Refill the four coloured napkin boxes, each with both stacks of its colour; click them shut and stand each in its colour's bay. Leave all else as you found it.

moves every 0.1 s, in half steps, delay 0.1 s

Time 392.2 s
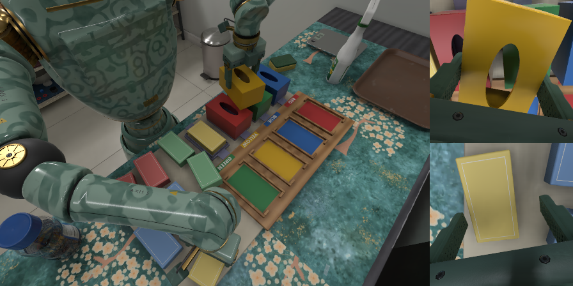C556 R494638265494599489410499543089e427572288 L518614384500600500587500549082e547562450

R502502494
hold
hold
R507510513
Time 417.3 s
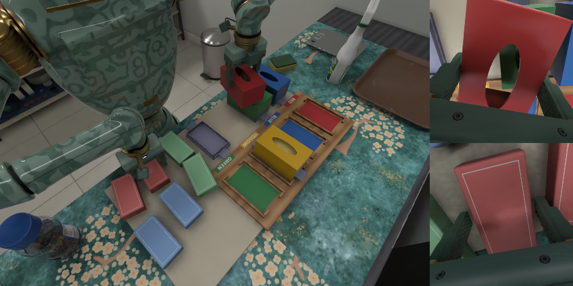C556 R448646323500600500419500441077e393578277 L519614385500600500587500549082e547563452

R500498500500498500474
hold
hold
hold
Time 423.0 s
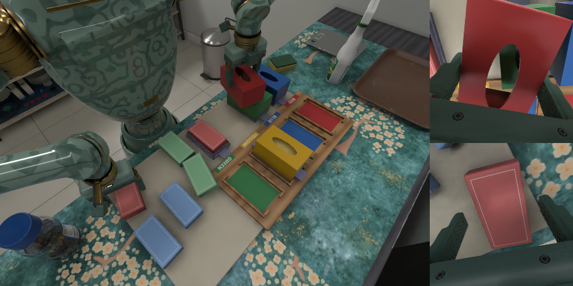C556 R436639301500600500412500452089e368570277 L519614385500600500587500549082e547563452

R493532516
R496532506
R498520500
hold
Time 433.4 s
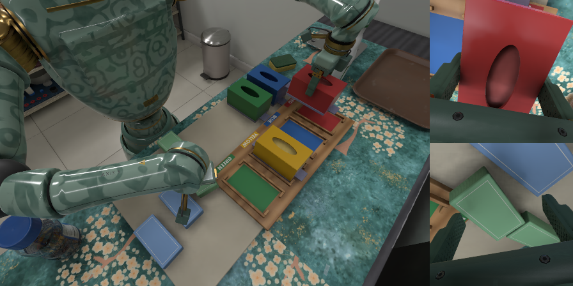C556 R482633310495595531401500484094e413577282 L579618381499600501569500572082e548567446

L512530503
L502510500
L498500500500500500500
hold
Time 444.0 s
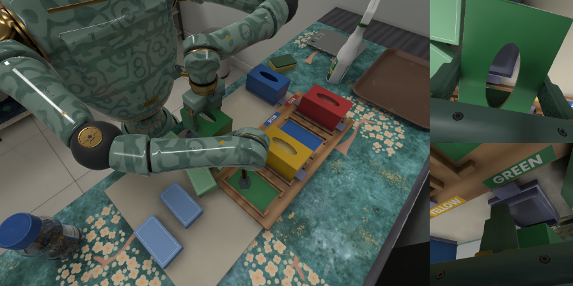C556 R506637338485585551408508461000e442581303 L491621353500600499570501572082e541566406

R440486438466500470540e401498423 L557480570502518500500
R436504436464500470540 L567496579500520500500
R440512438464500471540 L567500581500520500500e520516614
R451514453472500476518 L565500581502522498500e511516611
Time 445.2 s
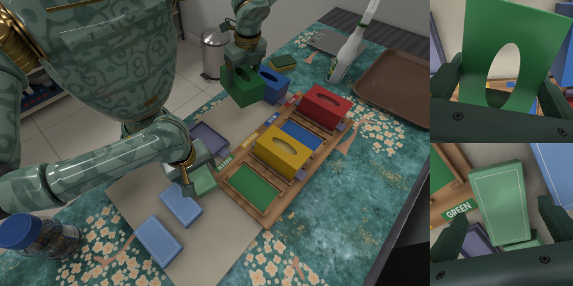C556 R486636316519597512414523454085e408580281 L519614385500600500587500549082e547565452

R493514522500504498500
R495522518
R501528512
R504528506
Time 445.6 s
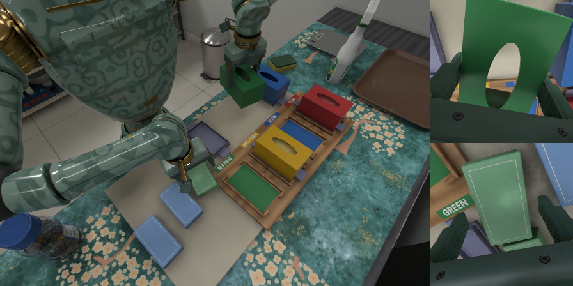C556 R485639319520597512413523456085e408582281 L519614385500600500587500549082e547565452

R504524504500500500467
R502514502
hold
hold
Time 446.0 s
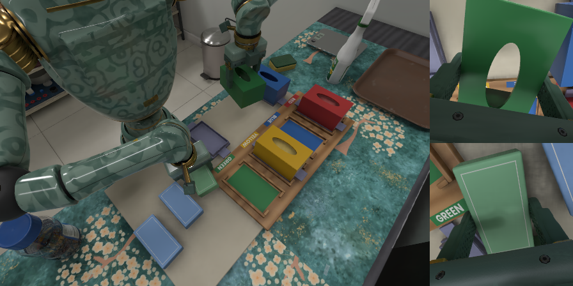C556 R486643320520597512413523456061e409585282 L519614385500600500587500549082e547565452

R500498500
R500482500
R500460502500498500491
R493448508498494504500
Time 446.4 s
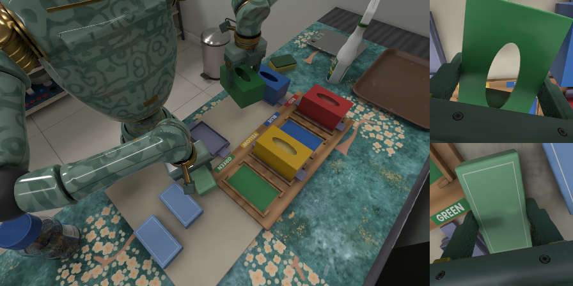C556 R486642320520597512413523456057e409584282 L519614385500600500587500549082e547565452

R485450515493486508500
R476472528487474513504
R469496538483464521500
R471506536483466521500
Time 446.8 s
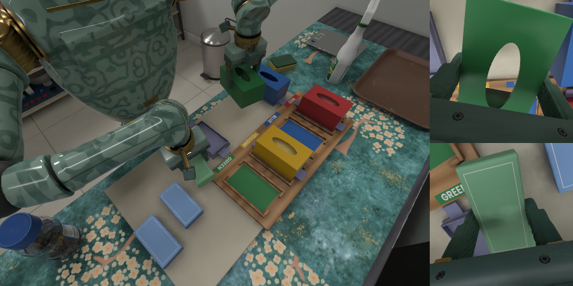C556 R483633323513599509418516445055e413576281 L519614385500600500587500549082e547565452

R476506528487472517500
R485504515493484510500
R494502504498494502500
hold
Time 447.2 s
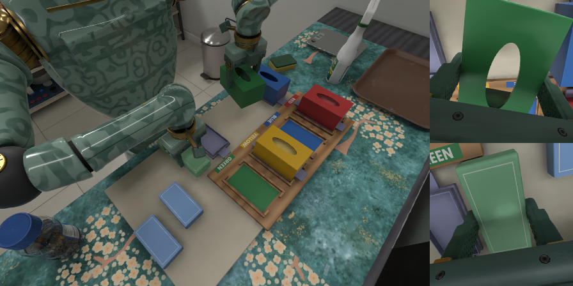C556 R478635329500600500430500428056e421572284 L519614386500600500587500549082e547565452

R500498500500500500500
R502498506
R512500527
R523504550
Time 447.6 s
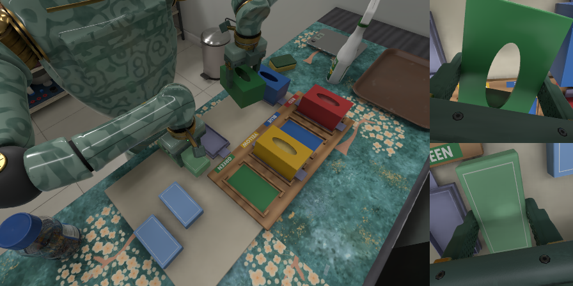C556 R478635329500600500431500428056e421572284 L519614385500600500587500549082e547565452

R533506572
R540506587
R537508579
R528510562
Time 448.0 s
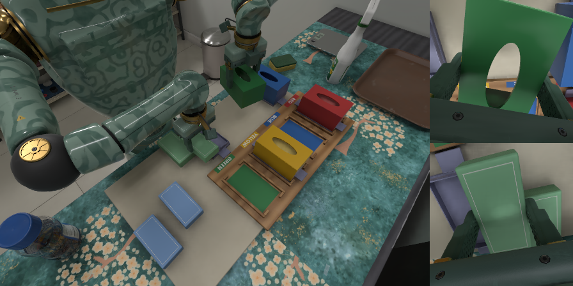C556 R485636344500600500431499428056e434574293 L519614385500600500587500549082e547565452

R517510541
R508512523
R503516508
R500518502
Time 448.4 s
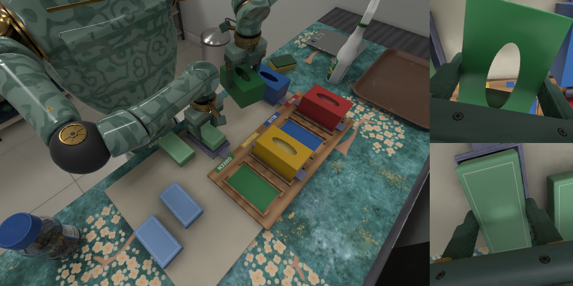C556 R489638354500600500431500428056e441576300 L519614385500600500587500549082e547565452

R498518500
R498518500500500500523
R500512500
hold
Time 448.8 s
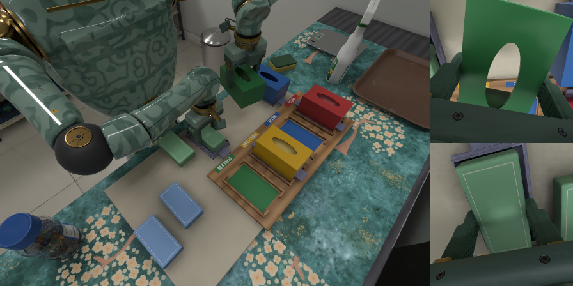C556 R489643354500600500431500428067e440579301 L519614385500600500587500549082e547565452

hold
R498494500
R496474500
R490454495
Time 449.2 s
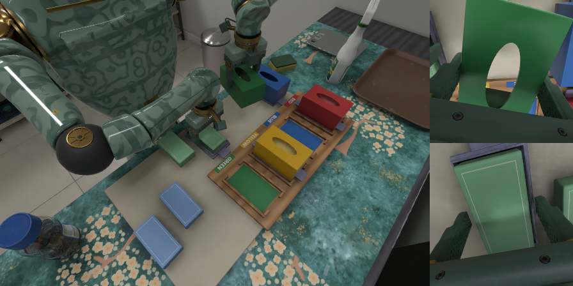C556 R490643354500600500431500428079e441579301 L519614385500600500587500549082e547565452

R463454479
R432468463
R415490454
R415508454
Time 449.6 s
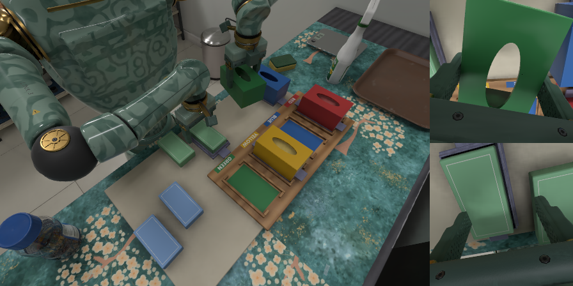C556 R482634350500600500431500428079e435574294 L519614386500600500587500549082e547565452

R434522467
R459528481
R481518491
hold
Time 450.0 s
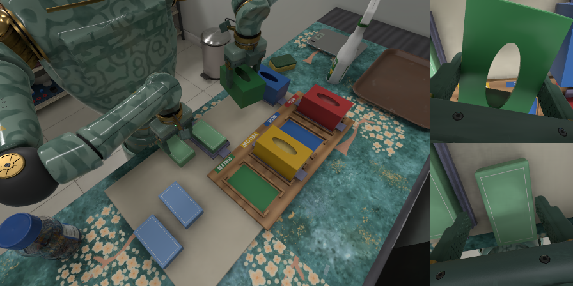C556 R468638342500600500431500428079e422576286 L519614385500600500587500549082e547565452

hold
hold
R489512507
R479526513
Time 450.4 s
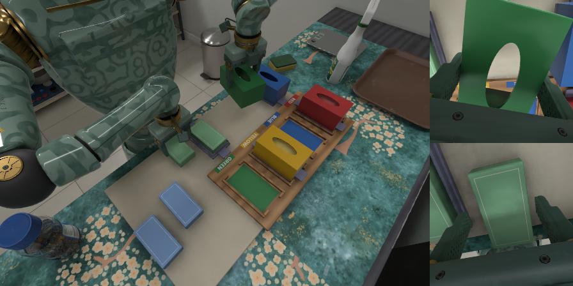C556 R467639342500600500431500428079e422576285 L519614385500600500587500549082e547565452

R483532509
R494532504
R500520502
hold
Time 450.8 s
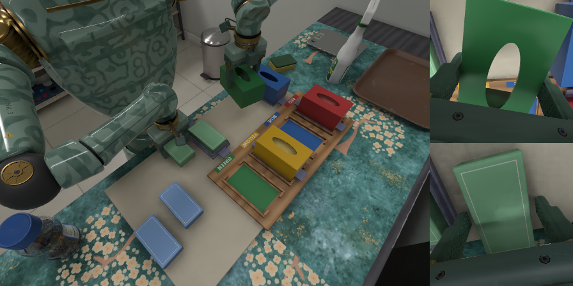C556 R464645343500600500431500428079e421580286 L519614385500600500587500549082e547565452

R498500500
R498500500500500500473
hold
hold
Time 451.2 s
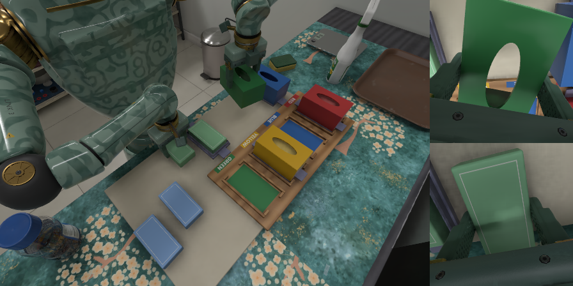C556 R464646343500600500431500428062e421581286 L519614385500600500587500549082e547565452

hold
R500494500
R500472500
R502448496500500500492
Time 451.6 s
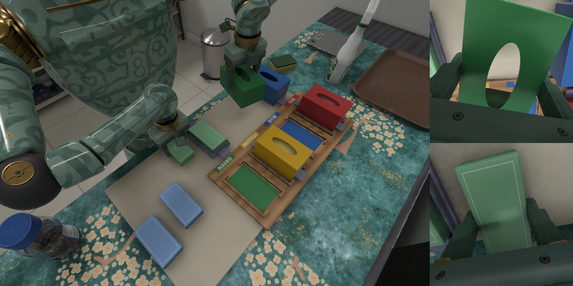C556 R464646343500600500431500428057e421581286 L519614385500600500587500549082e547565452

R520440477
R539446459
R543466455500500500504
R537486460
